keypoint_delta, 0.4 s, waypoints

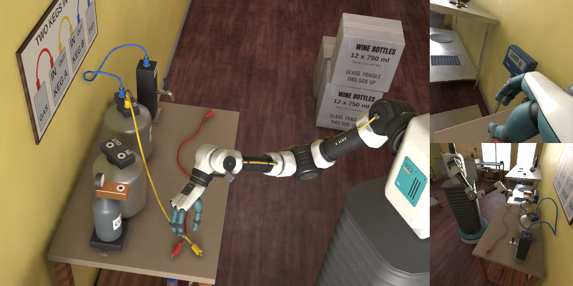R 6 1264 967, 6 91 -41, -74 -24 -63, 37, tips 15 21 124, 24 73 125, 6 73 125, -10 40 66, -21 39 60. Base. Camera 2163, 5 69 73, 100 -7 0

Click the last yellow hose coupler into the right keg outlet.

R500500505497500496503501502t500500500m500500500r500500499l500500500 B503513503
